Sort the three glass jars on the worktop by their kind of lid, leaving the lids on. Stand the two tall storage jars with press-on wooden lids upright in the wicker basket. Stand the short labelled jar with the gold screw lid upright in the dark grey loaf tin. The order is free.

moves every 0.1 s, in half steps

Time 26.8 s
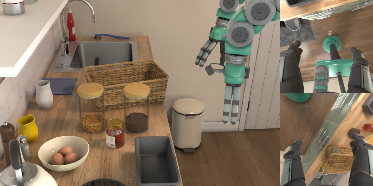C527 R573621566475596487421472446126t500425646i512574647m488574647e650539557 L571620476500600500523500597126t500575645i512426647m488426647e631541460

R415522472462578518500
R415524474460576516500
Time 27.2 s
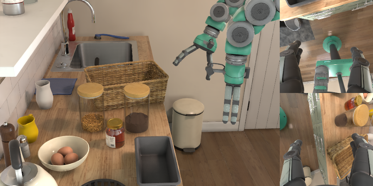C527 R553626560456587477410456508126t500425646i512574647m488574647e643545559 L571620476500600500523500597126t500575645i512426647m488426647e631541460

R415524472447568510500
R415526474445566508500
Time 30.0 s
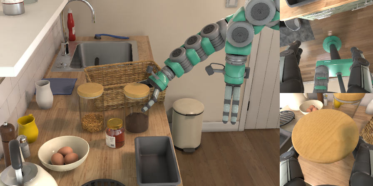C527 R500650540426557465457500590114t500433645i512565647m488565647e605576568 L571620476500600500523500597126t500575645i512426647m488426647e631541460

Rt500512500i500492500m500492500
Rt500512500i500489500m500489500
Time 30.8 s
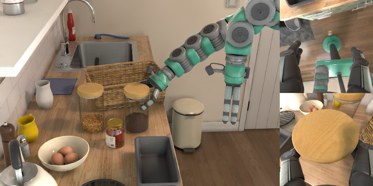C527 R500650540426557465457500590091t500446646i512554647m488554647e605576568 L571620476500600500523500597126t500575645i512426647m488426647e631541460

R498474500t500545491i500463496m500463496
R497448505
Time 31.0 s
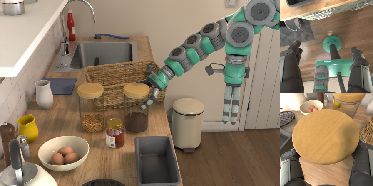C527 R500648540426557464456500590090t500446646i512554647m488554647e605575567 L571620476500600500523500597126t500575645i512426647m488426647e631541460

R494422515500504500500
R490404526500508500500m500462495
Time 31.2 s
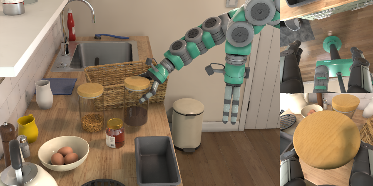C527 R499640542426557466458500591089t500447646i512553647m488555647e607570564 L571620476500600500523500597126t500575645i512426647m488426647e631541460

R483400537500512500500
R477404550500516500500
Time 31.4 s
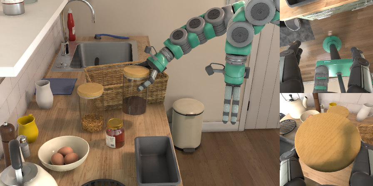C527 R498632544425558468460500592089t500448646i512553647m488555647e608565561 L571620476500600500523500597126t500575645i512426647m488426647e631541460

R473416559498518500500
R466424568498522502500m500459496
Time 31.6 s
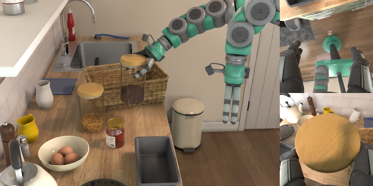C527 R494620552423558474468500595089t500448646i512552647m488556647e609563560 L571620476500600500523500597126t500575645i512426647m488426647e631541460

R463442576500526502500
R458454585500528502500
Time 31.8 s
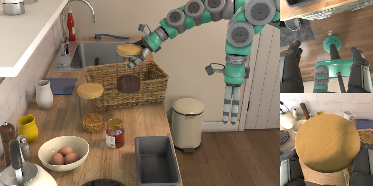C527 R491614558421558479475500597089t500448646i512552647m488555647e607562561 L571620476500600500523500597126t500575645i512426647m488426647e631541460

R453472592500530502500
R453484592500532502500
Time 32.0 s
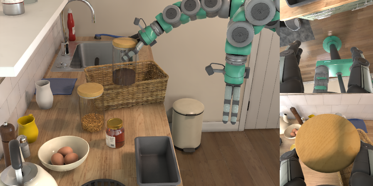C527 R487611568419558488485500599089t500448646i512552647m488555647e603565564 L571620476500600500523500597126t500575645i512426647m488426647e631541460

R454492594498532502500
R454500594498530500500
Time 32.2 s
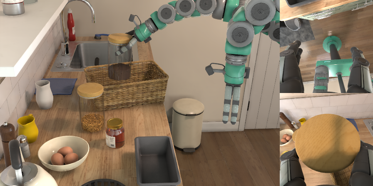C527 R480610581418558500501500600089t500448646i512552647m488555647e599569568 L571620476500600500523500597126t500575645i512426647m488426647e631541460

R453504592500530500500
R456510584500528502500
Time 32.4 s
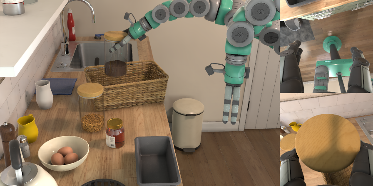C527 R476610590419559507509500600089t500448646i512552647m488556647e593575574 L571620476500600500523500597126t500575645i512426647m488426647e631541460

R466512566500524502500
R477510546500516502500
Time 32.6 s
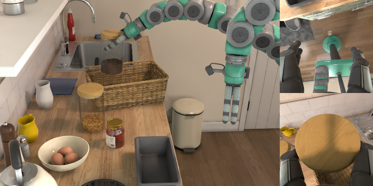C527 R471612600420558517521500598089t500448646i512552647m488555647e588580578 L571620476500600500523500597126t500575645i512426647m488426647e631541460

R489504524500508502500
R499500508
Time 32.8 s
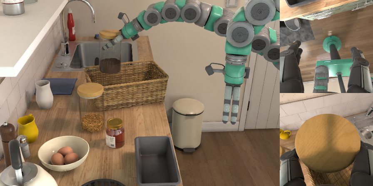C527 R470613604421558520524500597089t500448646i512552647m488555647e587583580 L571620476500600500523500597126t500575645i512426647m488426647e631541460

hold
hold
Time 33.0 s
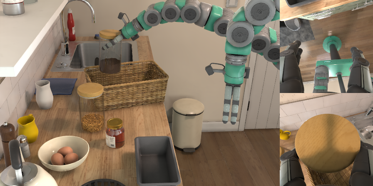C527 R470613603421557520524500597089t500448646i512552647m488555647e587583579 L571620476500600500523500597126t500575645i512426647m488426647e631541460

hold
R500502498
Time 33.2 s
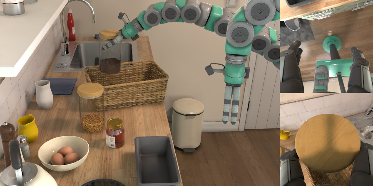C527 R470613603421557520524500597089t500448646i512552647m488555647e587582579 L571620476500600500523500597126t500575645i512426647m488426647e631541460

R495520497
R491542495
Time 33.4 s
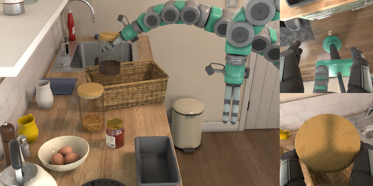C527 R469616603421558520524500597089t500448646i512552647m488555647e586583579 L571620476500600500523500597126t500575645i512426647m488426647e631541460

R493566497
R500580498e501524492
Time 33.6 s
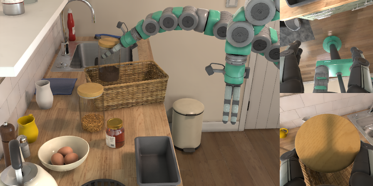C527 R468624603421557520524500597089t500448646i512552647m488555647e586585578 L571620476500600500523500597126t500575645i512426647m488426647e631541460

R502588500
R502588500
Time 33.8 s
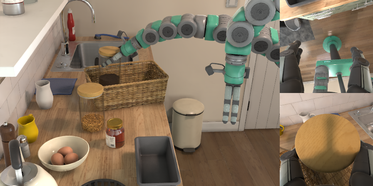C527 R468634603420557520524500597089t500448646i512552647m488555647e586589577 L571620476500600500523500597126t500575645i512426647m488426647e631541460

R502576500
R500558500
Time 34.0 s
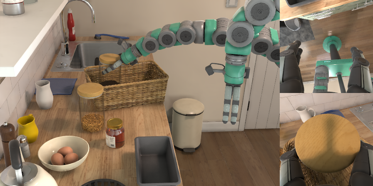C527 R468642603420557520524500597089t500448646i512552647m488555647e585592576 L571620476500600500523500597126t500575645i512426647m488426647e631541460

R502542500
R502524500
